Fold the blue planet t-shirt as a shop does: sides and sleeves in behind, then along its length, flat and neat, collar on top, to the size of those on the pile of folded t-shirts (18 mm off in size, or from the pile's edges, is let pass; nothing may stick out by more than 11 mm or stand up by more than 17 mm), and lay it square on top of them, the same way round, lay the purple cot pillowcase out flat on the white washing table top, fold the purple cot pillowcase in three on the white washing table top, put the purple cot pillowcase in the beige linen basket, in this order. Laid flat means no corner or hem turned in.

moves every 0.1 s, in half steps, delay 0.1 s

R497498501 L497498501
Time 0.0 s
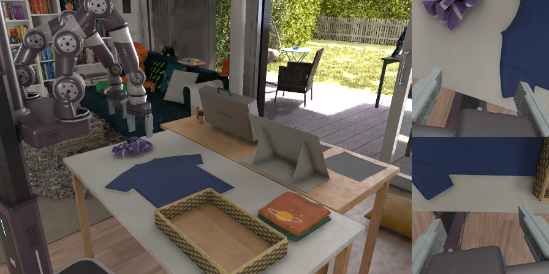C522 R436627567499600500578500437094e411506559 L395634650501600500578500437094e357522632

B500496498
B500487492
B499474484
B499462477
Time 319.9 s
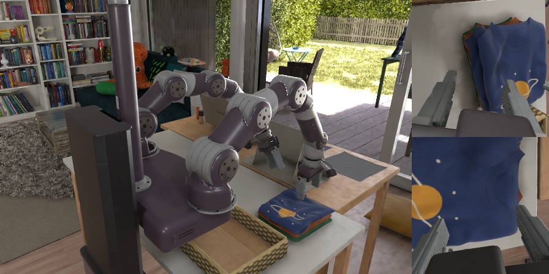C522 R598669524505599515575487565088e559562484 L578662561542586470528457414059e506571549

R507490478498500496500 L504500498479472499500
R508490476499500494503 L504502498479474499495
R509488478497500493500 L504502498480474497500
R509486478 L504504498480472497500
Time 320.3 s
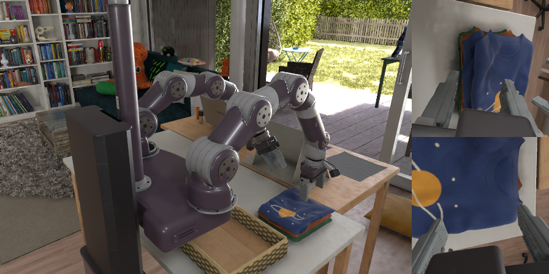C522 R600668520508599514574485565091e560559481 L579662561549580466544444430054e506573550

R510486476498500496500 L506504499479472499500
R510484476498500496503 L505506496479472499496
R510482476498500496500 L505506496479472499500
R511480474498500496500 L505510496479474499495
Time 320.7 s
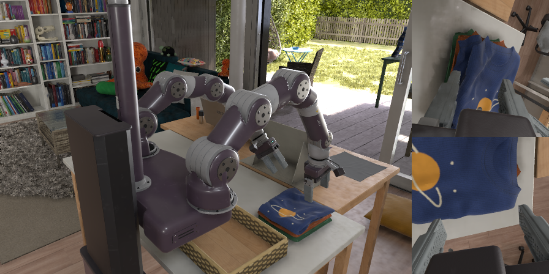C522 R603665515511599512574484566094e560556479 L581664561557574466557434451050e505575551

R514474474498502496500 L508522491482484491500
R516468470 L513536487486494482496
R519462469498500499500 L517552485488500478500
R520462468498500499500 L518562483489504479500
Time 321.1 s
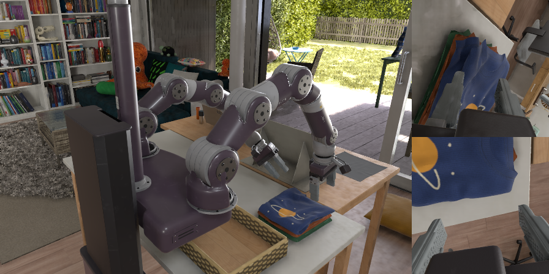C522 R607659509514598511574483565094e560552475 L583669559566565463557424468041e505583552

R516468475498500499500 L515552483492504483500
R510476480498500499500 L508536486494502487500
R505486489 L501518494498500492500
R500494496 L498504499
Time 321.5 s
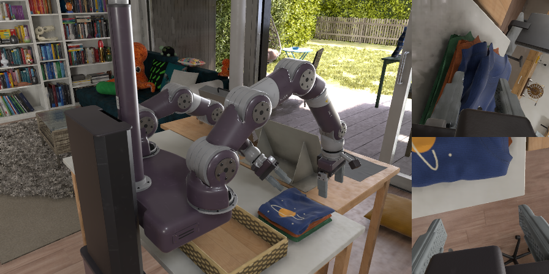C522 R610653503514598510573483566094e559548470 L587681556572554457547416473041e506600553

hold
L498498499
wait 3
L499498497
hold
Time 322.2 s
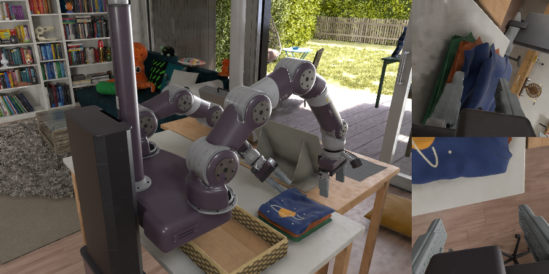C522 R611652503514598509573483566094e559548470 L587682556573553457546415473041e505601553

hold
hold
L499498497500500500497
L500500493
L500502488
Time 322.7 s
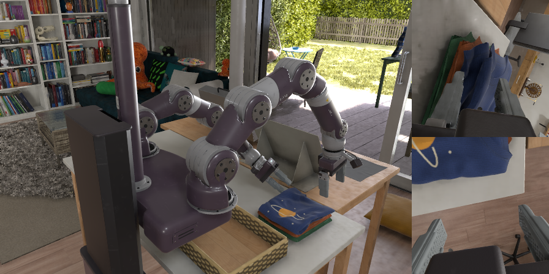C522 R611652503514598509574483566094e559548470 L588682556573553457546415473038e506601553

L501504484
L503502483
L504502482
L506502483
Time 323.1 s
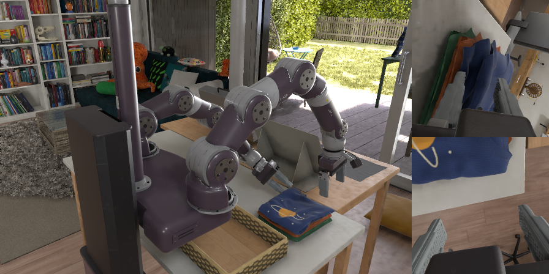C522 R611652503514598509574483566094e559548470 L588683553573553457546415473038e506602551

L508502484500500500497
L508500484
L507498485
L507498488
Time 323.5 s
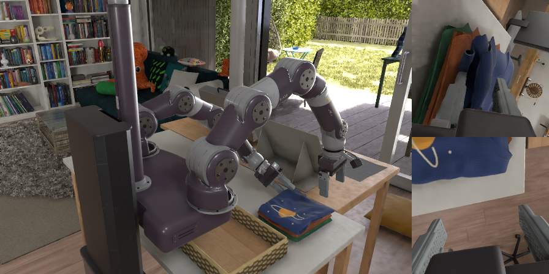C522 R611652503514598509574483566094e559548470 L590683549573553457546416473035e508603549

L505498492
hold
hold
hold
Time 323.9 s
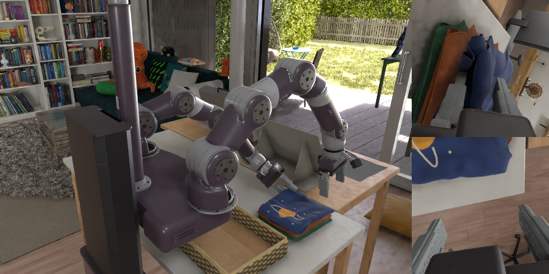C522 R611652503514598509574483566094e559548470 L592683547573553457546415473035e508603548

hold
L496502500500500500491
L494504501500500500483
L494504501
L494504501501500498491
L493506500500500500491
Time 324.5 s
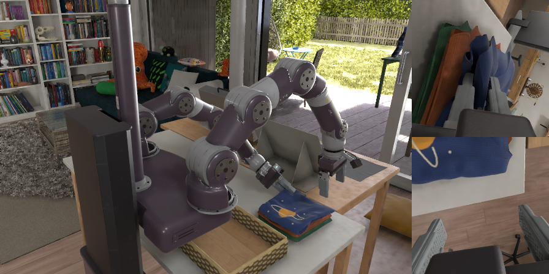C522 R611652503514598510574483566094e559548470 L591685548573554457546416473019e508604548

L492506502498500499495
L494504501500500500495
L494504501500500500500
hold
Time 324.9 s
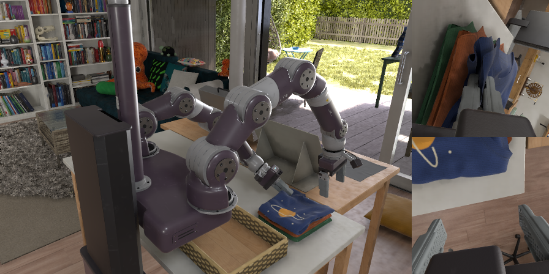C522 R611652503514598509574483566094e559548470 L590686548573553457546415473007e507605549

L496500500
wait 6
L497498501
L496498502
L492498505
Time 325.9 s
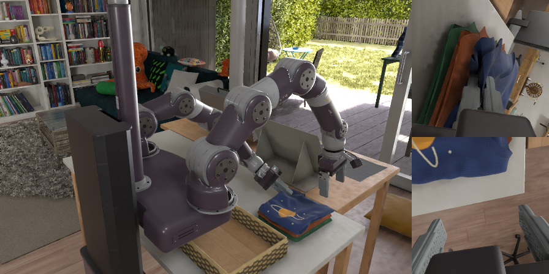C522 R611652503514598510574483566094e559548470 L590686548573553457546415473007e507606549

L491496506
L491494506
L490494508
L490494508
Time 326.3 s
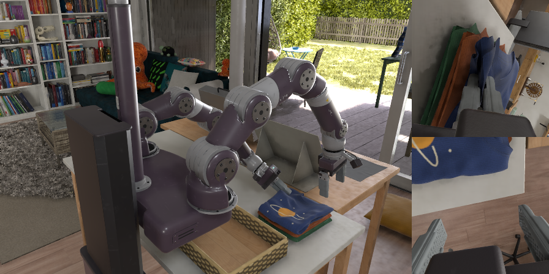C522 R611652503514598509574483566094e559548470 L589686550573553457546415473007e507605550

L492494505
L493496503
L493496503
hold
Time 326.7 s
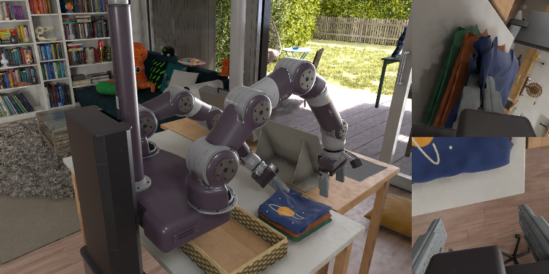C522 R611652503514598509574483566094e559548470 L587686551573553457546415473007e506604550

hold
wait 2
L501500498
L502502497
L501502494
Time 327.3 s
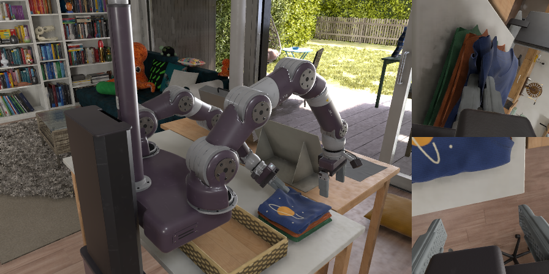C522 R611652503514598510574483566094e559548470 L587686551573553457546415473007e506604551

L501502494
hold
hold
hold
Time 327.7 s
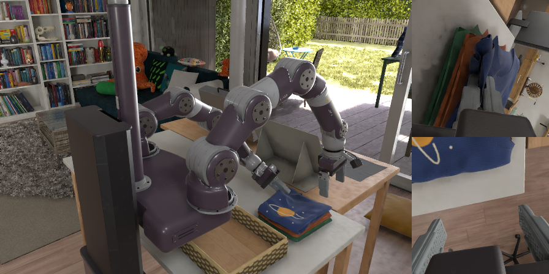C522 R611652503514598509574483566094e559548470 L588686551573553457546415473007e506605550

L500496496500500500505
L504492493500500500520
L506488494
L502492497500500500510
L486486510
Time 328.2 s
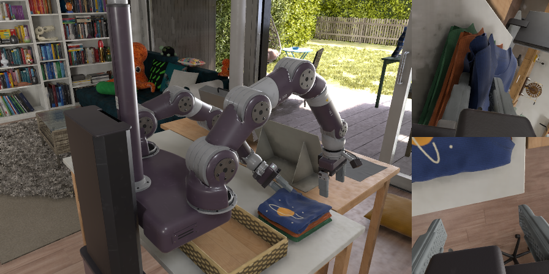C522 R611652503514598509574483566094e560548470 L589684550573553457545415473036e507603550

L470486521501500503510
L468476525503500507500
L471470520507500511514
L485446509512500519500
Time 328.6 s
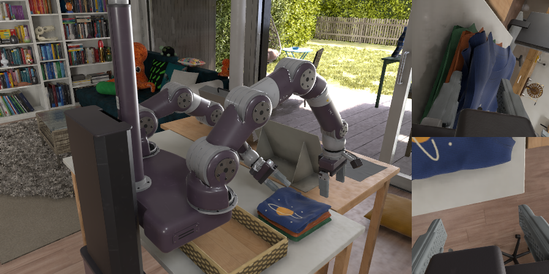C522 R611652503514599509574483566094e559548470 L584681554572556458549417472060e505595552

L494428499515502526514
L499422494516502527500
L498426496516502527506
L495442497516508520500
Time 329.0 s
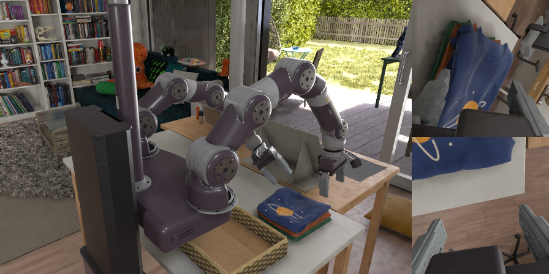C522 R611652503514599509574483566094e559548470 L582668555562570464561429465075e506579549

R497498501 L492462497518516513500
L493474496516524508500
L493478496517530503500
L493482496516532501500
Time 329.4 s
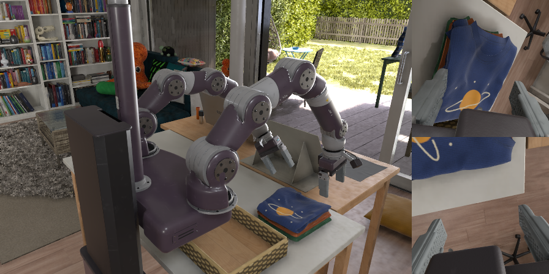C522 R611652503514598509574483566094e559548470 L581659554550581468563441450081e507568546

L494482494516532501503
L492484495516530501500
L492484495516530501500
L492486495516532501500
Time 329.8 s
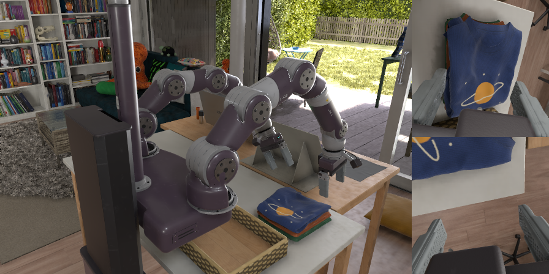C522 R611652503514598509574483566094e559548470 L580656553542585468549449429084e507566544

L492486495516530501500
L492486497517530499500
L490486496516530501500
L492486495516530501503
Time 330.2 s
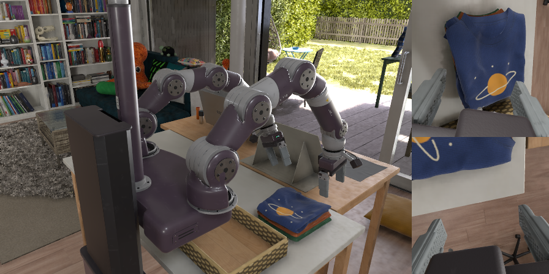C522 R611652503514598509574483566094e559548470 L579653552535589470530460414084e508564543

L492488495516530501500
L490490496516530501500
L489490495516530501500
L489490495516530501500
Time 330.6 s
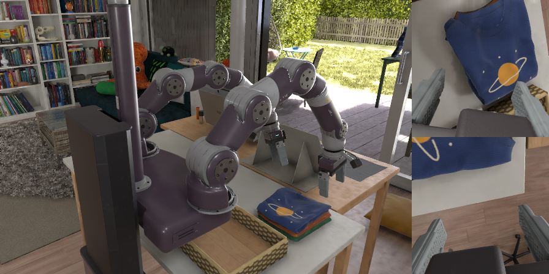C522 R611652503514598509574483566094e559548470 L577651551528593475509471405087e508561540

L490490496516530501500
L490492496516530501500
L490492496516530501503
L489492495516530501500
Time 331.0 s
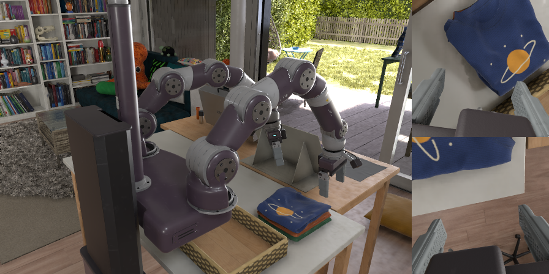C522 R611652503514598509574483566094e559548470 L575649551522596481486484402087e508559538

L489494495516530501500
L489494495516530501500
L490494496517530499500
L490496496517530499500
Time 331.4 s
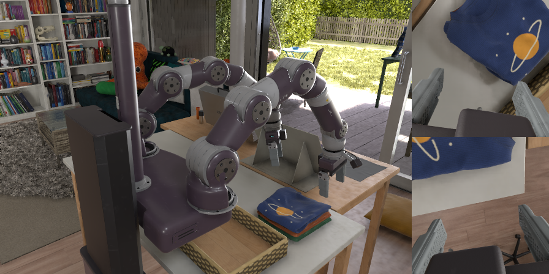C522 R611652503514598509574483566094e559548470 L573648550518598488464496407090e508557535

L489494495516530501503
L489496495516530501500
L488496497516530501504
L488496497514528500500
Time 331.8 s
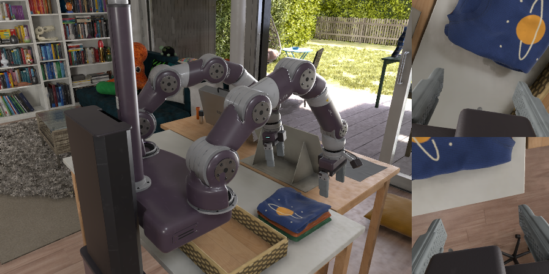C522 R611652503514598509574483566094e559548470 L572647549517599497443507418090e507554531

L490496496513524501500
L492498497511518502500
L494498499507512500500
L496498500503506499500
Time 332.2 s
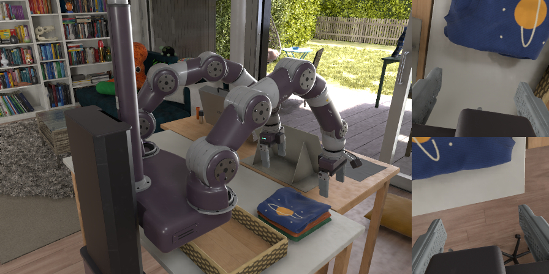C522 R611652503514598510574483566094e559548470 L570647548516599504429515432094e506552529

hold
hold
R493498507 L496500502
R488498519 L495502508501500498500
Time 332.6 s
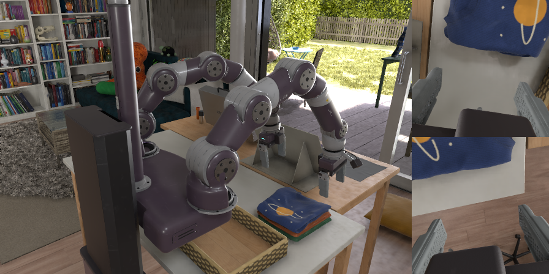C522 R611652503514598510574483566094e559548470 L570647549516599505427516434094e506552529

R484498530503500499500 L495504516
R478498538 L495506523503500499500
R475498543503500499500 L496508526
R474496550 L495508527501500498500
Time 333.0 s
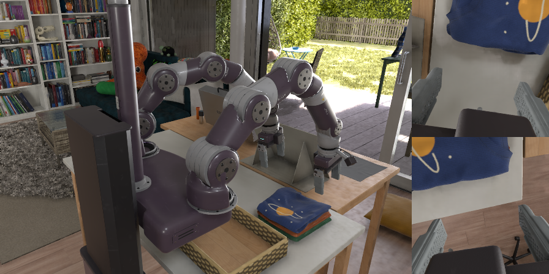C522 R608652509515598511574482565094e558548473 L569648552517598506427517434094e506553530

R474496550504498500500 L493508526502500497500
R474498550 L493508526
R476498546503500499500 L494506525
R477498540503500499500 L495506523503500499500
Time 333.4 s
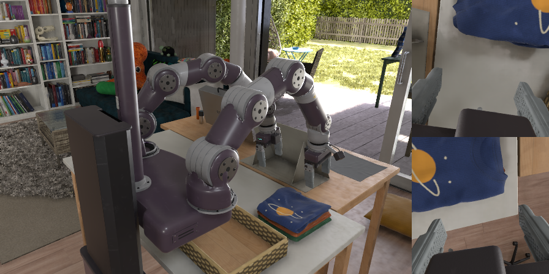C522 R603652520515598513573481565094e555549479 L569651558518598507427518434094e506554533

R482498529 L497504517
R487498520503500499500 L496504510501500498500
L497500505
R496498502
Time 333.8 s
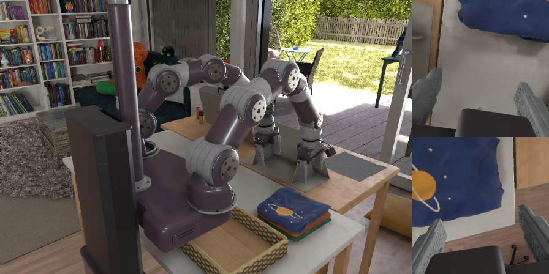C522 R599652527515598514573479565094e553550482 L568652562519598508427519434094e506556535

L498498499
hold
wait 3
R499498497
hold
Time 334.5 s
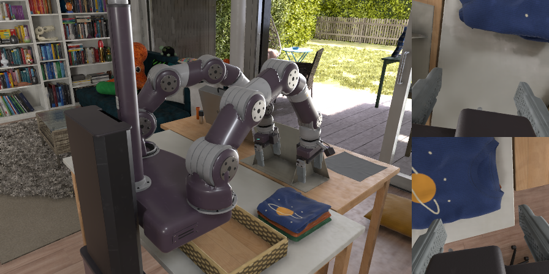C522 R599652528515598514573479565094e552550482 L568652562519598508427520434094e505556535

hold
hold
R492504509501500503494 L492506505
R486512519503500507482 L486516510499500497500
R481520531504502509500 L482526517498498496500
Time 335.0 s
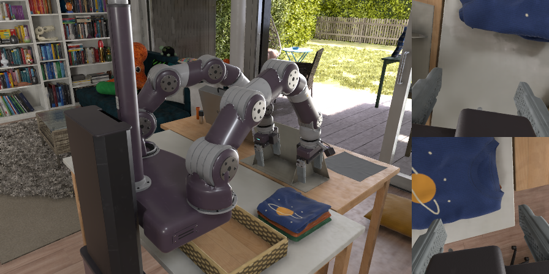C522 R599653528514598515573480565088e553551483 L568653563519598508427520435094e505556536

R477526537504502512484 L476532523496498495500
R472534541503500514500 L475536525497500493500
R472538541505502515485 L476536523497500493500
R475542536507502516500 L478530519495500492500
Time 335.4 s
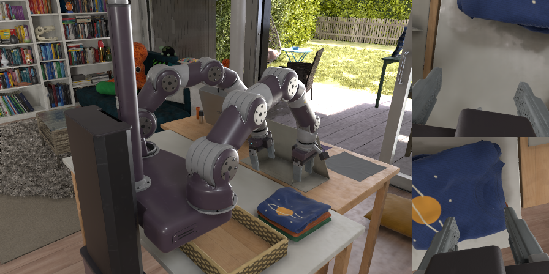C522 R593660537504599517576486564046e554561489 L563661568523597505428521434094e504560541

R477544533507502516484 L483524515495500492500
R479544527507502516500 L488516511497500493500
R482546522506502513497 L491512506497500493500
R487550518504500509500 L494504501
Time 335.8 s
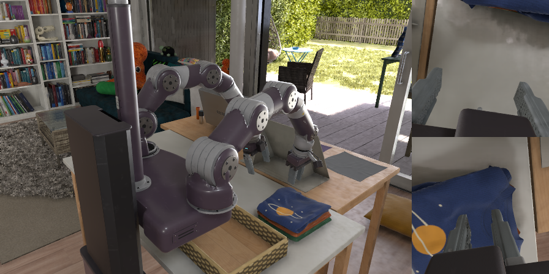C522 R589669544494598520578492562029e556569492 L560666571527596503429522433094e502562544

R490552512 L497500498498500499500
R493550507500500500500
R495546504499502497500 L498498499
R496536502498502496500
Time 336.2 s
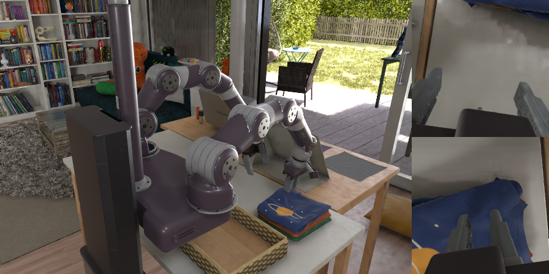C522 R587680547489597521578495562026e557581495 L560667572529596501430522433094e502563545

R497526501
R498512499
hold
hold
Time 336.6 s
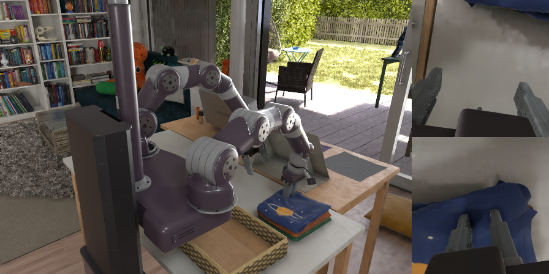C522 R587687548491598519579495561026e557586496 L560667572529596501430522433094e501563545

hold
R498502499
R497504501
hold
hold
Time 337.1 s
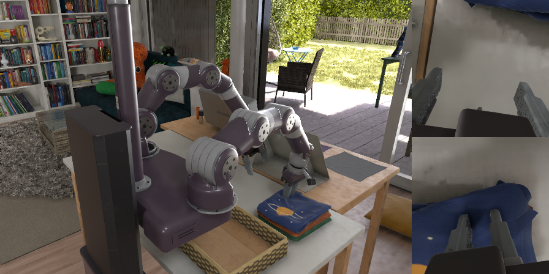C522 R587687548491598520579495561026e557587496 L560667572529596501430522433094e502563545

hold
R498504499
R498506499
hold
hold
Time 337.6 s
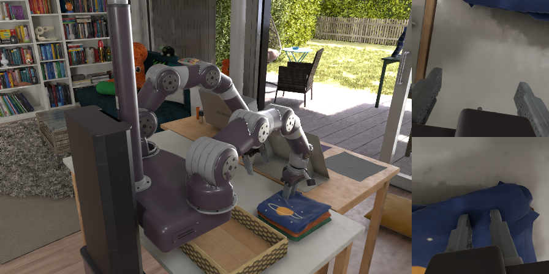C522 R586688548491598519579495561026e557587496 L560667572529596501430522433094e502563545

R497502498
R496506500
hold
R498502499
hold
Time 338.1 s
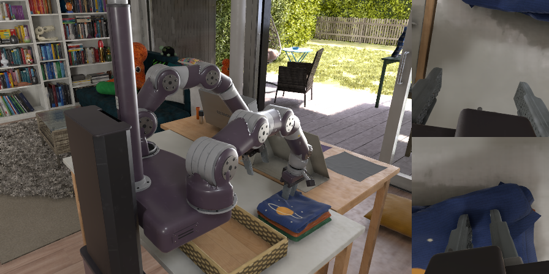C522 R586689548491598519579495561026e557588496 L560667572529596501430522433094e502563545

hold
R498490499
R498476499500500500503
R498462499
R499450497501500498510
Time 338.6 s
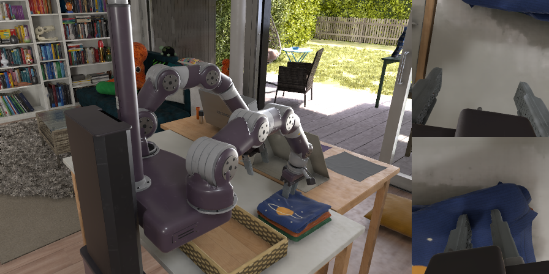C522 R586686548491598519579495561029e557586496 L560667572529596501430522433094e502563545

R501444494500498496500
R505442492498498492513
R508444486496498491500
R513446480496498488513
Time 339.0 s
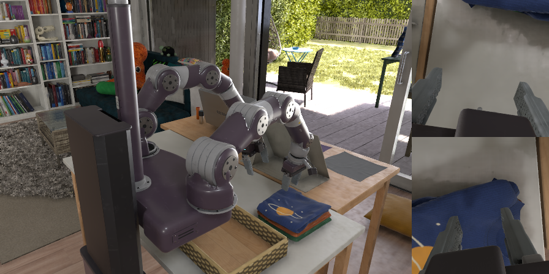C522 R587675547494598519578492562052e555575495 L560667572529596501430522433094e501563545

R518446471497498486500
R521446463497498486514
R523450456496498488500
R526454450496498488510
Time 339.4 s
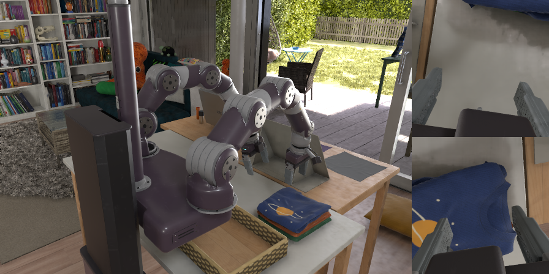C522 R591663542504598517576486563079e553563491 L560667572529596501430522433094e502563545

R528458451496498488500
R527464453497500489505
R521472459498500492500
R514480471497500493500
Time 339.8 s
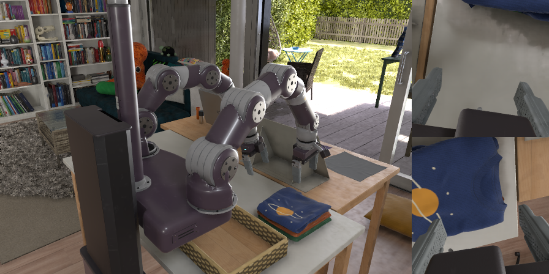C522 R597655531512598516574480564094e553553484 L560667572529596501430522433094e502563545

R508490484
hold
hold
hold
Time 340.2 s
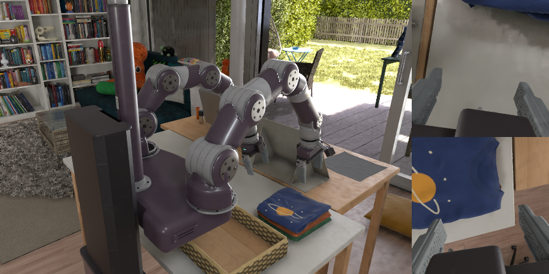C522 R599652527515598515573479565094e553551482 L560667572529596501430522433094e502563545

R483496504 L488492500
R469494509499500502500 L475488503501500503500
R451494514500500504500 L462482507501500506500
R438494520500500504500 L453478508503502507500
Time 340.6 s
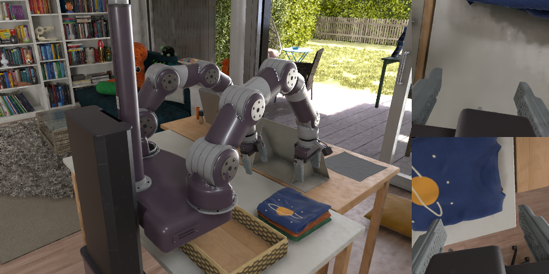C522 R595652529514598514574480565094e549549483 L556666572528596501429521433094e499560545

R429492524498502503500 L445472508503502507500
R421492524499502506500 L440470509504502509500
R420490526499502506500 L437470510503502511500
R420492526499502506500 L437470510503502511500
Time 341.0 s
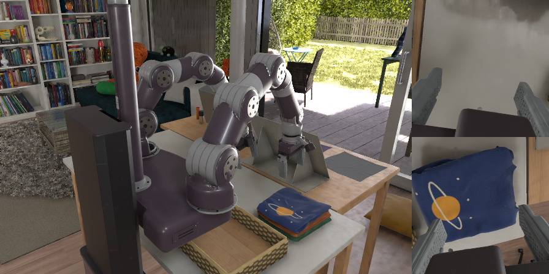C522 R581651534511598513575483564094e543547486 L546661574523597503427520434094e494554545

R419492527499502506500 L439470511503504511500
R419492527499502506500 L439472511503504511500
R420492526499502506500 L437472510503502511500
R421492524499500506500 L437470510503502511500
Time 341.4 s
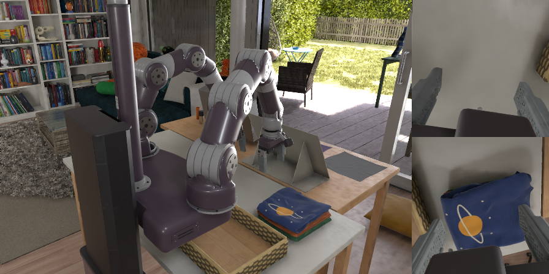C522 R563649540508599511577486563094e534544489 L532655577516599505425516436094e487547544

R425492522499500506500 L443472509504502509500
R433492520499502506500 L451476507504502509500
R450494516 L461480506502502508500
R465496511501500503500 L472486504501500506500
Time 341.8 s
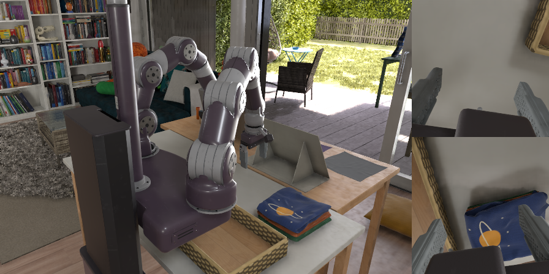C522 R547647545505599510578490562094e527543492 L520649579510599507423512438094e481541543

R481498504 L486492500
hold
hold
hold
